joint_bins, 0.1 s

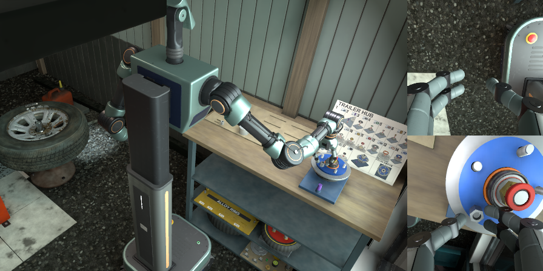R joints 13 54 83 49 -97 60, 460 -572 992, 3 -8 -100, 40 -91 8, 23, tips 0 -20 146, 12 20 146, -12 19 147. L joints -32 8 72 0 -41 89, 104 330 594, -2 12 -99, -8 -99 -12, 30, tips 0 24 145, 12 -23 147, -12 -23 147. Torso joints 821. Base. Camera -843 -799 2028, 64 46 -62, 61 -79 6

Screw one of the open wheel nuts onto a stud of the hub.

124 132 129 134 133 88 47 128 128 128 128 128 128 128 128 128 128 128 128 128 128 128 60 128 128 128 128 128 128 128 128 128 128 128 128 128
